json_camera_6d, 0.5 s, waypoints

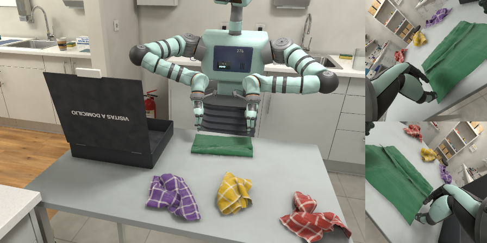R 71 23 1221, -1 89 45, -10 45 -89, 16, tips 13 19 105, 13 59 105, 5 37 63. L 283 34 1202, -1 89 45, 10 -45 89, 16, tips 13 -19 105, 13 -59 105, 5 -37 63. Base. Camera 598, 1 -90 -43
{"right": {"position": [0.071, 0.023, 1.221], "rotation": [0.995, 0.053, -0.087, -0.102, 0.449, -0.888], "gripper": 0.016, "thumb": [0.013, 0.019, 0.105], "index": [0.013, 0.059, 0.105], "middle": [0.005, 0.037, 0.063]}, "left": {"position": [0.283, 0.034, 1.202], "rotation": [-0.995, -0.051, 0.089, 0.102, -0.447, 0.889], "gripper": 0.016, "thumb": [0.013, -0.019, 0.105], "index": [0.013, -0.059, 0.105], "middle": [0.005, -0.037, 0.063]}, "base": [0.000, 0.000, 0.000]}

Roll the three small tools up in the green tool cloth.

{"right": {"position": [0.072, 0.022, 1.227], "rotation": [0.995, 0.053, -0.087, -0.102, 0.478, -0.872], "gripper": 0.016, "thumb": [0.013, 0.019, 0.105], "index": [0.013, 0.058, 0.105], "middle": [0.005, 0.037, 0.062]}, "left": {"position": [0.283, 0.033, 1.207], "rotation": [-0.995, -0.056, 0.086, 0.102, -0.475, 0.874], "gripper": 0.016, "thumb": [0.013, -0.019, 0.105], "index": [0.013, -0.059, 0.105], "middle": [0.005, -0.037, 0.063]}, "base": [0.000, 0.000, 0.000]}
